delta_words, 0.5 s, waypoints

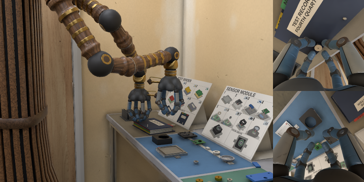R 169 366 1643, -1 100 1, 90 0 43, 40, tips 0 -30 179, 30 0 179, 0 29 178, -30 0 179. L 16 467 1895, 0 100 0, 31 0 -95, 35, tips 0 27 179, 27 0 179, 0 -27 179, -27 0 179. Base. Camera 525, 0 16 99, 100 0 0

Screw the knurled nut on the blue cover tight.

R left 1 away 1 tipaway 0 open 1t500499500i500500500m500500500r500500500 L right 0 ccw 56 open 1t500500500i500500500m500499501r500500500 B500500500
